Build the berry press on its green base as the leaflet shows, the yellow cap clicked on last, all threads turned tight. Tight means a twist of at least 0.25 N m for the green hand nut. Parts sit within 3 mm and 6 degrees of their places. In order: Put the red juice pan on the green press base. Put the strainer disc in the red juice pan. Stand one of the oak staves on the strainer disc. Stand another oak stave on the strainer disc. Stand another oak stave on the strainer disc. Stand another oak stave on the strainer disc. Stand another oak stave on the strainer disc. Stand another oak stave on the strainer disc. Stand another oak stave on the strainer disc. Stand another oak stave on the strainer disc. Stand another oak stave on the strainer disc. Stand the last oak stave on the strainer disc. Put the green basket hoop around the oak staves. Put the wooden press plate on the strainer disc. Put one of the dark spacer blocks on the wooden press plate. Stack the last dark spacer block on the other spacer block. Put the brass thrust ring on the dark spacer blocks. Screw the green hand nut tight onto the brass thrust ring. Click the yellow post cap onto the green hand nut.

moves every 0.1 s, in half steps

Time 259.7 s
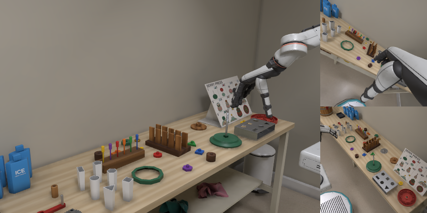C517 R595596564501600501435500576136t521485675i530648677m506649678r482650673l460647646e717505568

R502498502
Rt500498500i500503499m500501500
Rt500488495i500511494m500508495r500504498l500501499
R502500500t499477488i500524485m500514490r500508494l499508495
Rt500471480i500530475m500527481r500526481l499516489
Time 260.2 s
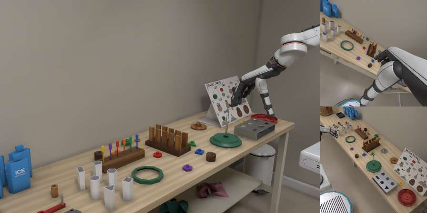C517 R595596564501600501435500576136t521472670i530660672m506657673r482653670l460647646e717505568

Rt501476481i500525477m500524480r500531477l497526478
Rt501486486i500512487m500514486r500526478l496524476
Rt497494493i500505493m500509490r500511488
Rt499498497m500506494
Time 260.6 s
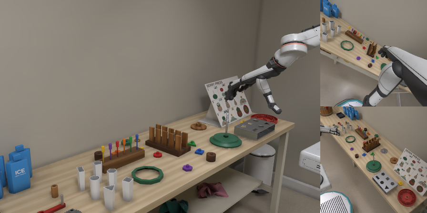C517 R595596564501600501435500576136t521448650i530683650m505680653r482685644l457674623e717505568

Rl499505494
Rm500502498l499505494 B505501500
B518504500
B531507500
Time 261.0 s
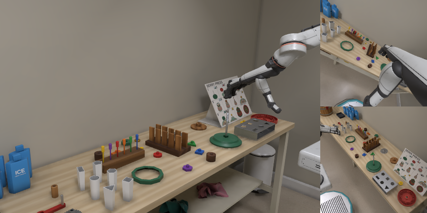C517 R594596566500600501435499576136t521448649i530684647m505685648r482685643l456679616e715505569

B536509500
B531507500
B515504500
hold
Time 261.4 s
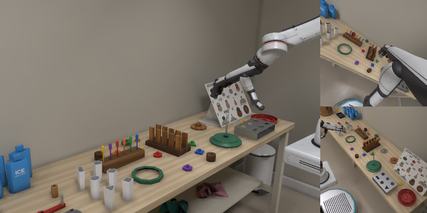C517 R582596574501600500435501576136t521448649i530684647m505685648r482685643l456680615e705505577

hold
hold
hold
hold
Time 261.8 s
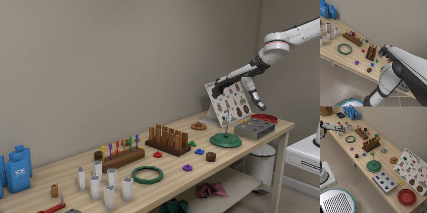C517 R583596573501600501435500576136t521448649i530684647m505685648r482685643l456680615e705505576

hold
hold
R508502522500502500500t500505504i500495506m500495506r500495505l502496505
R516504548500504502500
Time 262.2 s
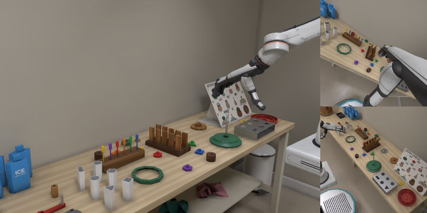C517 R584597576501600501436500577136t521450651i530682650m505683651r482683646l456677618e706505576

R525506576500506502500t500505503m500495505r500496505l501497504
R530506595500508502500t500502501i500499500m500499500r500498502l501498502
R532508603500510502500t500506504i500497502m500498501
R534510606502510502500t500501500i500499501m500499501
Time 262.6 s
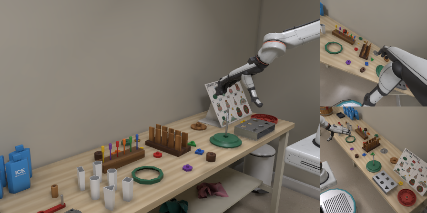C517 R590598596500600499440501580136t521455655i530678654m505679654r482680649l457674622e713507573

R533510608504510503500
R533510608504512503500i500501500
R533510608502512502500
R535510608502510502500
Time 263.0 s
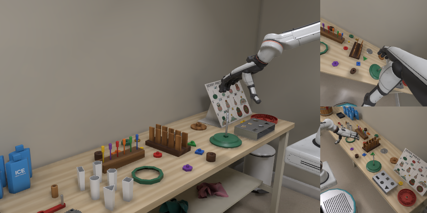C517 R595601616498600498446501584136t521455654i530679654m505679655r482680649l457674621e715508566

R535510608504510503500
R536510606504512503500
R538510606504512503500
R540508605504510503500
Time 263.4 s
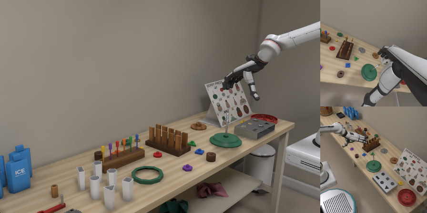C517 R604603641496600498452500588136t521455654i530679654m505679655r482680649l457674621e709507561

R544510607504510503500
R542510605504512501500
R544510605504512501500
R544508603504510501500
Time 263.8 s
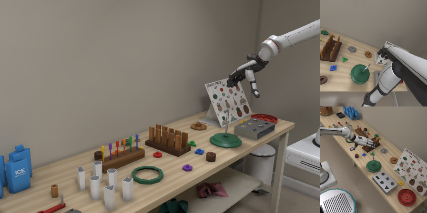C517 R612606664495600498459500591136t520455654i530679654m505679655r482680649l457674621e699505564

R546508604504510503500
R549510602504510503500
R553510603502512500500
R551510599502512500500
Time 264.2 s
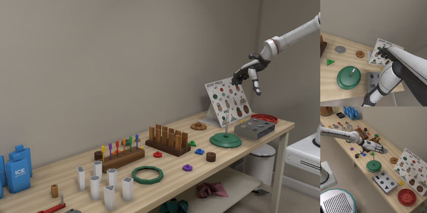C517 R622608686493600498466500594136t520455654i530679654m505679655r482680649l457674621e691504573

R553510601504510501500
R553510599504510501500
R556510597502510502500
R558510598502510502500
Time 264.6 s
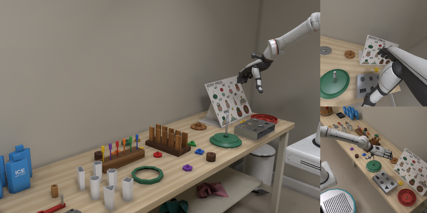C517 R633611707491600498472500596136t520455654i530679654m505679655r482680649l457674621e686505586

R558510596504510501500
R558510596504510501500
R558510594502512502500
R560510594502512502500
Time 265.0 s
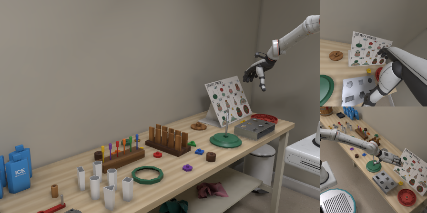C517 R646613728490599498479500598136t520455654i530679654m505679655r482680649l457674621e684509602

R561510590502510500500
R563510591504510501500
R563510589504510503500
R563508589504510503500
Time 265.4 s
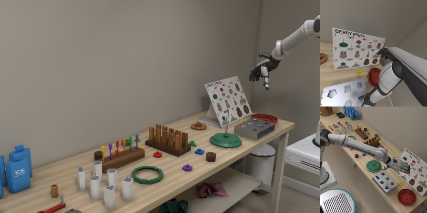C517 R659615747488599499486499599136t520455654i530679654m505679655r482680649l457674621e686516617

R563508589502510500500
R563510589502510500500
R563510589502510500500
R565508589504510503500
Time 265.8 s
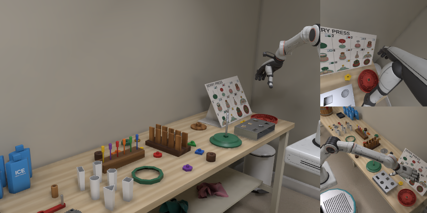C517 R673618767487599499493500600136t520455654i530679654m505679655r482680649l457674621e689527632

R562508586504510503500
R557508577504510501500
R542506560504508501500
R529504542
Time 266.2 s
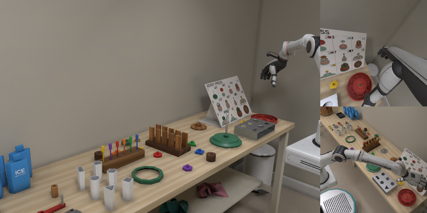C517 R684620782486599500499500600136t520455654i530679654m505679655r482680649l457674621e694542645

R513500519
hold
hold
R498498498500502500500
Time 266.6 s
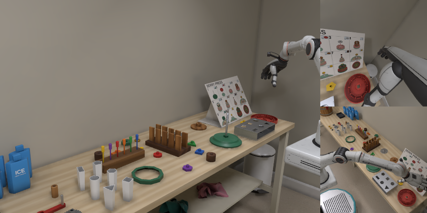C517 R685620784486599501499499600136t520455654i530679654m505679655r482680649l457674621e694545647

hold
hold
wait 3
R499494496
hold
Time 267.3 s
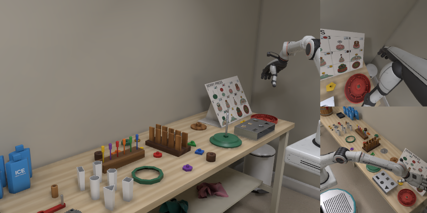C517 R685620784486599501500499600136t520455654i530679654m505679655r482680649l457674621e694545647

hold
hold
R499498496
R499502496
R501512496e500514500
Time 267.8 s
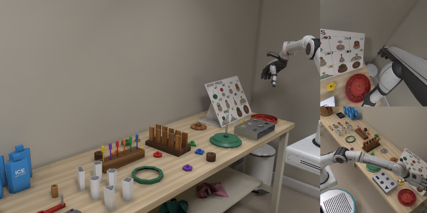C517 R685620784486599501500499600136t520455654i530679654m505679655r482680649l457674621e694544647

R500522498e500528500
R500534498e500538500
R500538498e500540500
R501546496e500542500
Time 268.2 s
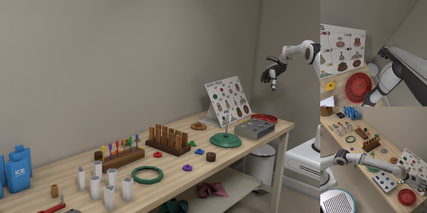C517 R685626784486599501500499600136t520455654i530679654m505679655r482680649l457674621e694552647

R501544496e500540500
R498540498e500540500
R498532498e500540500
R498534498e500540500
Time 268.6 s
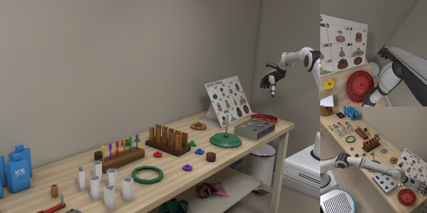C517 R685637784486599501500499600136t520455654i530679654m505679655r482680649l457674621e694560647

R501534496e500540500
R501538496e500540500
R500536498e500542500
R500536498e500542500
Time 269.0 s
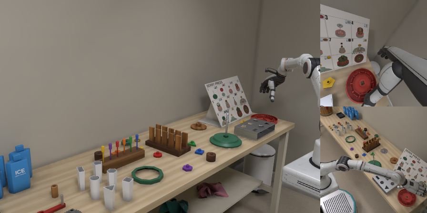C517 R685646784486599501500499600136t520455654i530679654m505679655r482680649l457674621e694569647

R500536498e500540500
R501536496e500538500
R498534498e500540500
R498536498e500540500
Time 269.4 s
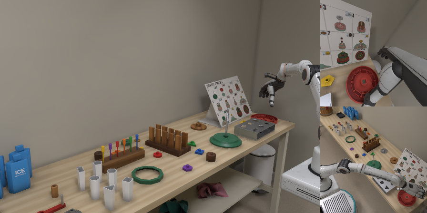C517 R685653784486599501500499600136t520455654i530679654m505679655r482680649l457674621e694577647

R498536498e500540500
R501536496e500540500
R500536498e500542500
R500538498e500540500
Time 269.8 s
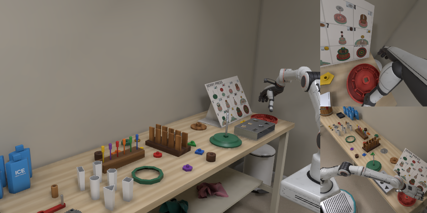C517 R685663784486599501500499600136t520455654i530679654m505679655r482680649l457674621e694586647

R500534498e500538500
R501534496e500538500
R500534498e500540500
R498532498e500540500
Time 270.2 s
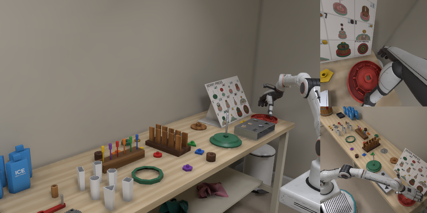C517 R685671784486599501500499600136t520455654i530679654m505679655r482680649l457674621e694594647

R498522498e500538498
R500512498e500526498
R500502498
hold
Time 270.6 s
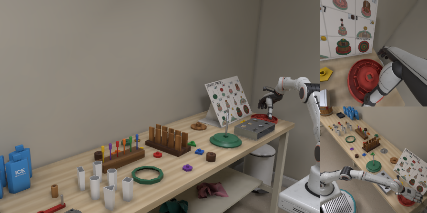C517 R685674784486599501500499600136t520455654i530679654m505679655r482680649l457674621e694600647

hold
hold
hold
R497520491
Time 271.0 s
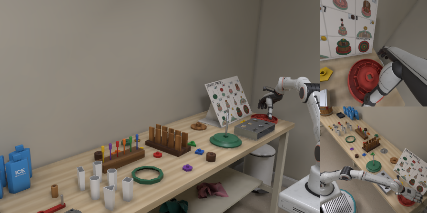C517 R685675784486599501500499600136t520455654i530679654m505679655r482680649l457674621e694599647

R496538489502500498500
R497540491
R499526496
R500514498
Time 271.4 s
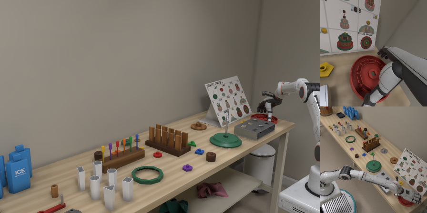C517 R684682783486599502500498600136t520455654i530679654m505679655r482680649l457674621e694599647

hold
R500498498
hold
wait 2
Rt501503506i500494506m500495506r500495505l500500501
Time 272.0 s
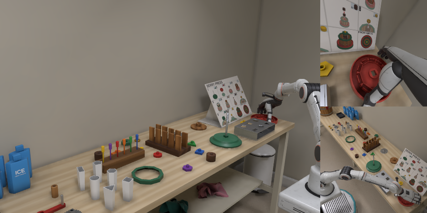C517 R685683783486599502500498600136t521455654i530679654m505679655r482680649l457675621e694599647

Rt501512510i500488511m500489511r500490510l502495506
Ri500487511m500488511r500489511l502493508
Rt500502502i500487510m500487510r500488510l502490510
Rt500499499i500497501m500499500r500493505l501490509
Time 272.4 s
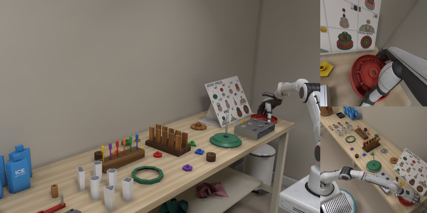C517 R685682783486599502500498600136t522460661i530667666m505666668r482666663l460666631e694599647

Rt500501500
Rt500506504i500497501m500500499r500497502l500495505
Rt499507505i500497502m500497501l500497503
Rt499505503r500498502
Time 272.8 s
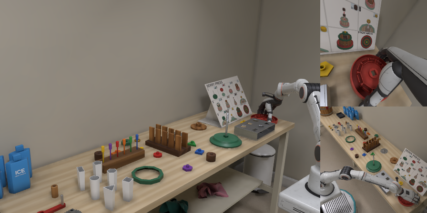C517 R685683783486599502500498600136t522464663i530667665m506666666r482662665l460659638e694599647

Rt499503501i499495502m500497501r500498502l500498502
Rt500504502i499494503m500496502r500498502l500498502
Rt500505502i499493504m500495503r500498501
Ri499492504m500494503r500498501
Rt498504501i499491504r500496501
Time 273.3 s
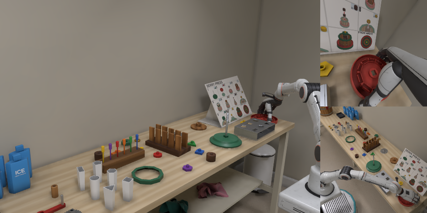C517 R685683783487599502500498600136t523468665i530668665m505666668r482661667l460656640e694599647

hold
Rt497504501i499490504m501493502
Rt497504502i499489505m501492502
hold
R500488498t497505502i499488505
R501466496t498507503m501492503r501496501
R499436496498498500500
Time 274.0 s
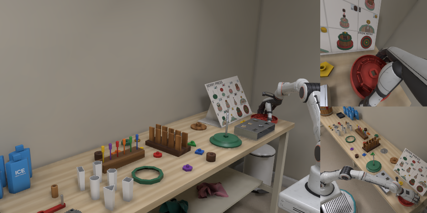C517 R685681783486599501500499600136t522468666i530667666m505666668r482660667l460656640e694598647

R495404493t498508503i499488505m501491502
R488392486500494500500t498510503
R480388476500490500500
R472396464500488500500t498511504i499487505r501496502
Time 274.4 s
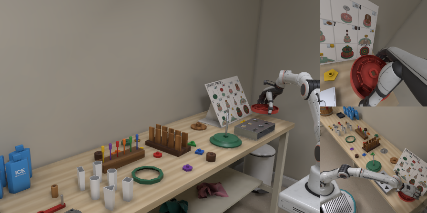C517 R682661780486599501496499600136t522468666i530667666m506666668r482660667l460656640e693593643

R460406452500484500500m501490503r501495502
R450422440500478500500t498511505i499485506r501494502
R439434430500472500500
R435448423498470500500t498514505m500489503r501494502
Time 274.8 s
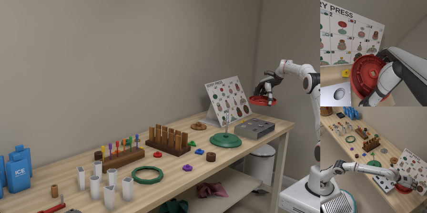C517 R672644768487599499480498598136t522467666i531666667m506665669r482659667l460656640e691583633

R433462423498470502500
R427474418498468502500t498516505i498485505
R428478416498468500500
R430478416498468500500t497516506i498484506m501488503r501493503
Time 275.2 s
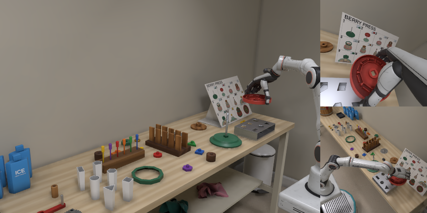C517 R659639754488599497461498592136t522468666i530666666m505665669r482659667l460656640e688574622

R427480418498468502500
R427480418498468502500
R427482418498468502500t497517506r501495501
R426480416498468502500
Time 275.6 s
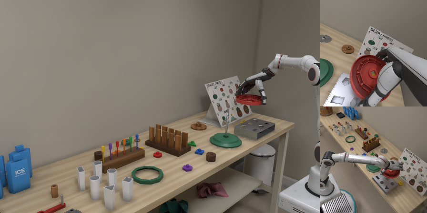C517 R642634734489599494438498579136t522468666i530666666m506665669r482659668l460656640e686568612

R428480416498468502500
R428480416498468502500r501493503
R427482418498468500500
R427482418498468500500
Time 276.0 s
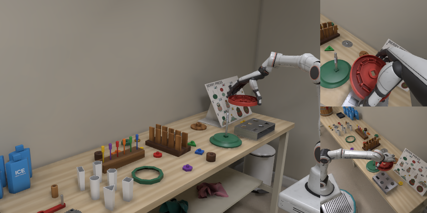C517 R627631716491599491421499562136t521468666i530666666m506665669r482659668l460656640e684565604

R429480418498470502500t498516505r501496501
R428478416498468502500
R428480416498468502500
R429482420498470502500t497515505i498483506r501493502
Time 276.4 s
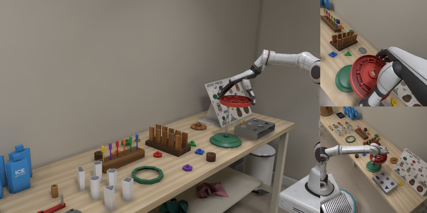C517 R612627699494599489409499542136t522469666i530666666m506665669r482659668l460656640e682563598

R433482423498470502500
R447490436498476500500
R465504459498484502500t496514505m501487503
R484510479498492502500
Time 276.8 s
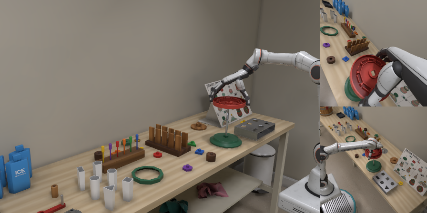C517 R600626686496599488403500525136t522468666i530666666m506665669r482659668l460656640e680563596

R495506493
hold
Ri498484506r502492502
hold
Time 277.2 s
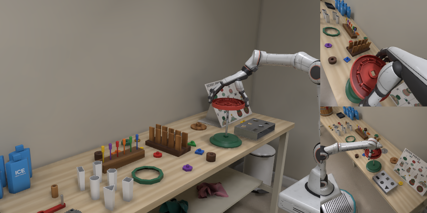C517 R599627685496599487403499524136t522468666i530666666m506665669r482659668l460656640e680563596

hold
hold
Rr502491503
R504498499
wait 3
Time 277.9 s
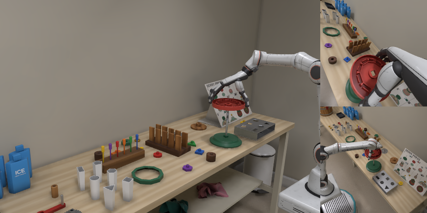C517 R600627685496599487403499524136t522468666i530666666m506665669r482659668l460656640e680563596

R508516503499500504500
R511538506499500506500
R511562506495500505500
R504576503493500503500
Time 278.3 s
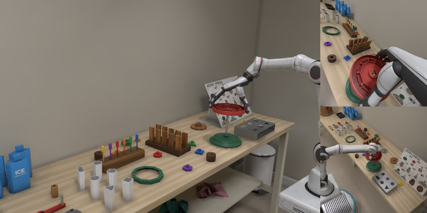C517 R601638686493599484403497524136t522468666i530666666m506665669r482659668l460656640e680563598

R502586502489500502500
R502586502487502504500
R503586505485502505500
R503584505483500505500
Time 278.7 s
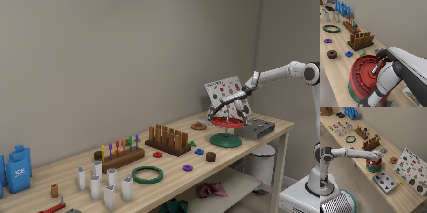C517 R601657686490596474403497525136t522468666i530666666m506665669r482659668l460656640e677566606

R502574502487500504500
R502564500
R502546498500500500500
R502530498500500500500
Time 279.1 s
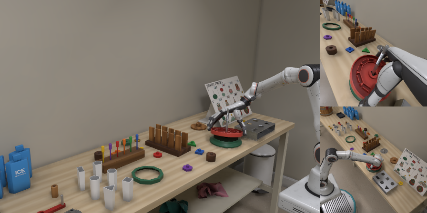C517 R601670686489595469403497525136t522468666i530666666m506665669r482659668l460656640e675570613

R502522500
R502518500
R502512498
hold
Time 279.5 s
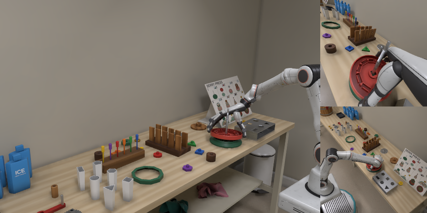C517 R601672686489595470403496525136t524468666i531666667m506665669r483659668l460656640e675571614

R502510498t494514504m501487503
hold
R502512498t496511504i498489504m501490502r501494502
Rt498503502i499496502m500497501r500498501
R502510498t499499500i499500500m499500500r500501500
R502506498t497499499i499501499m500501499r500501499l500502499
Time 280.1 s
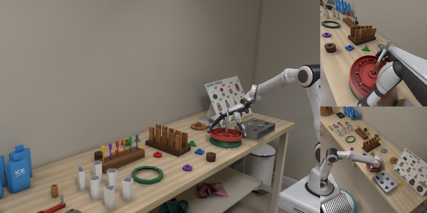C517 R601674686489595470403497525136t525467666i531667666m506666669r483660668l460656640e675571614

Rt499498498i500501498m500501498r500502498l500503498
R502494500t501497498i500502498m500502498r500502498l500503498
Rt497494496i500505495m500505495r500507495l500507494
R502496498t497491493i499508492m500509491r500509492l499513488
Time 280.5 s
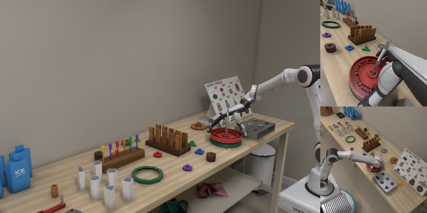C517 R601673686489595469403497525136t525463663i531670663m506669665r482663665l460660637e675571615

R503492496t497494494i499505494m500507493
R501478496i499502498r500508493l499506494
R500460498r500507494l500502498
R500436498m500499500r500505496
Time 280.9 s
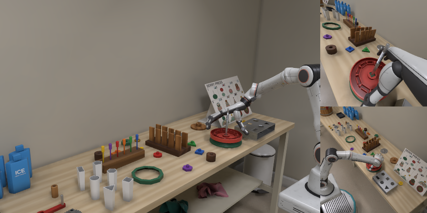C517 R601669686489595469403497525136t522457657i530675658m506676659r482674655l459671626e675570613

R502418498
R502408498
R502404498
R501402496
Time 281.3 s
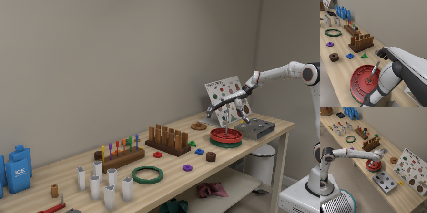C517 R601651686489595470403497525136t522457657i530675658m506675659r482676654l458672626e677567608

R501404496
R500410498
R502416498
R502438498
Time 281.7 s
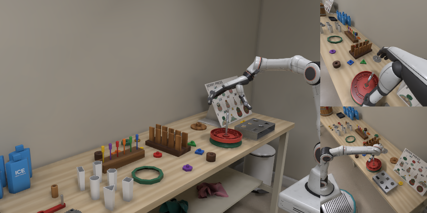C517 R601631686489595470403497525136t522457657i530675658m506675659r482676654l458672626e678566605

R500458498
R500480498
hold
hold
